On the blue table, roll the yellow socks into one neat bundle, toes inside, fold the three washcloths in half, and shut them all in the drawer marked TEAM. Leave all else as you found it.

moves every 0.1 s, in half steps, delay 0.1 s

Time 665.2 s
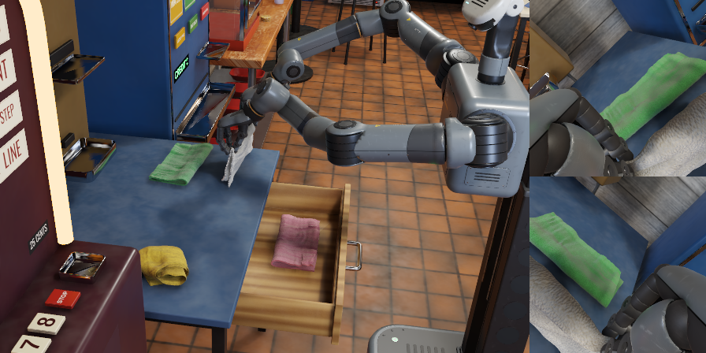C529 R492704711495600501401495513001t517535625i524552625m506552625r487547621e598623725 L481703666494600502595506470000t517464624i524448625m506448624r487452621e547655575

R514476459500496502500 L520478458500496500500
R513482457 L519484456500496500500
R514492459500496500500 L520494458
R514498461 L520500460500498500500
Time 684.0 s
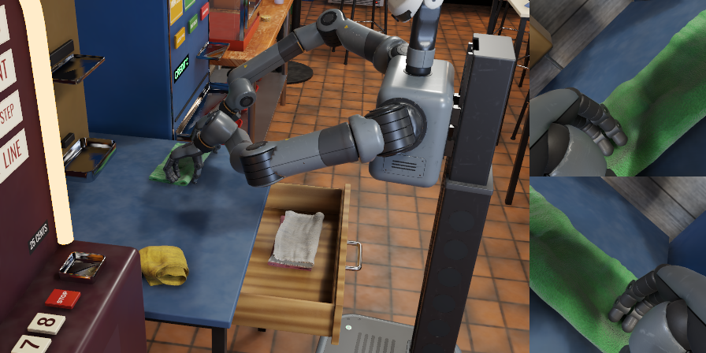C529 R457731713497600500401497513038t517520624i526574625m506574625r485574621e552633730 L447730667496600501595504471038t517481624i526426625m506426624r485426621e500669573

hold
R500504502
R500506502 Lm500499500
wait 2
R498504500t500505500i500495500m500495500r500496500 L496504501t500495500i500505500m500505500r500505500
R494506501 L494504501
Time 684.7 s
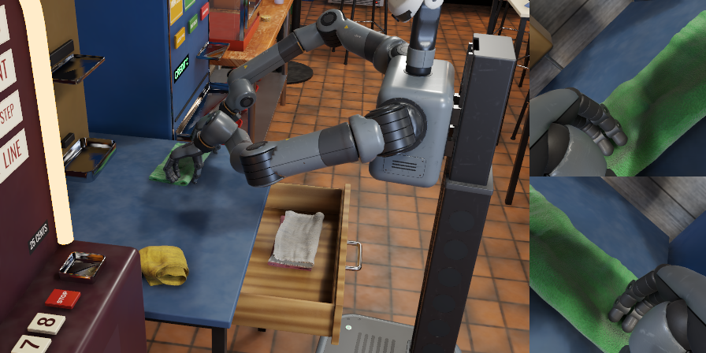C529 R457731713496600500401497512038t517520624i526574625m506574625r485574621e552633730 L447730667496600501595504470038t517481624i526426625m506426625r485426621e500669573

R494506501t500505500i500495500m500495500r500496500 L494504501t500495500i500505500m500505500r500505500
R496506501t500505500i500495500m500495500r500496500 L494504501t500495500i499506500m500505500r500505500
R496506501t500505500i500495500m500495500r500496500 L494504501t500495500m500505500r500505500
R494506501i500495500m500495500r500496500 L494504501t500495500i499506500m500505500r500505500e498494502
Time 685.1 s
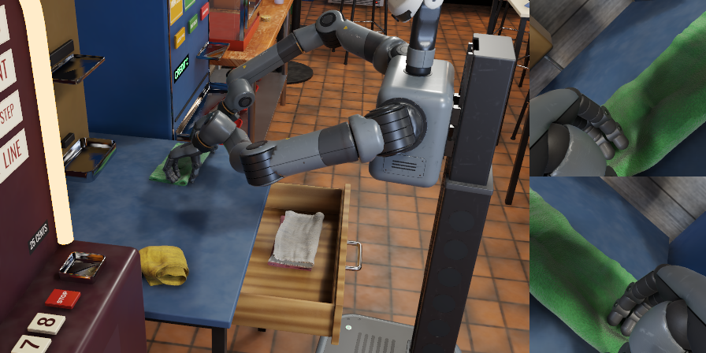C529 R455731713496600500401496512025t517526624i525568625m506568624r485569621e551634730 L445730667496600501595504471026t517475624i525432625m506432625r486433621e500669574

R494506501t500504500i500495500m500495500r500496500 Lt500495500i499506500m500505500r500505500
R496506501t500505500i500495500m500496500r500496500 L494506501t500495500i499506500m500505500r500505500
R496506503t500505500i500495500m500496500r500496500 L494506501t500495500i499507500m500505500r500505500
R496506503t500505500i499495500m500496501r500496500 L496504501t500495499i499507499m500505500r500505500
